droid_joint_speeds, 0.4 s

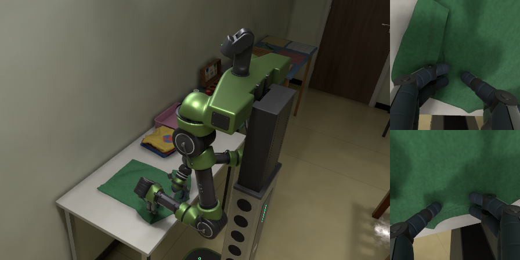R joints -43 -25 119 24 -62 140, 253 -2 19, 0 0 -100, -21 -98 0, 40, tips 0 -29 146, 12 28 147, -12 28 147. L joints -4 -23 117 46 -86 102, 313 107 23, -3 -13 -99, 13 -98 12, 16, tips 0 17 145, 12 -16 147, -12 -16 146. Torso joints 649. Base. Camera -393 1144 1328, 38 -74 -55, -86 -50 8

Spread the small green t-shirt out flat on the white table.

[0.00, 0.00, 0.00, 0.00, 0.00, 0.00, 0.68, 0.000, -0.001, -0.003, 0.000, 0.000, 0.000, 0.000, 0.000, 0.000, 0.02, 0.02, 0.02, -0.18, -0.06, 0.00, 0.87, 0.000, 0.000, 0.000, 0.000, 0.000, 0.000, 0.000, 0.000, 0.000, 0.000, 0.000, 0.000, 0.000]
